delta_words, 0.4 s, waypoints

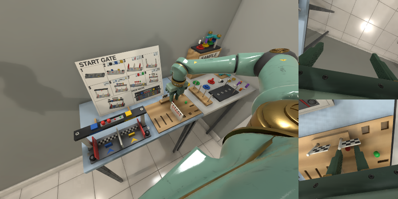R 147 482 440, 0 100 0, 90 0 44, 28. L -498 282 36, 0 100 0, -81 0 -58, 110. Base. Camera 531, 0 74 67, 100 0 0

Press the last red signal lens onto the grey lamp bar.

R down 10 near 1 tipaway 0 L right 0 B500500500
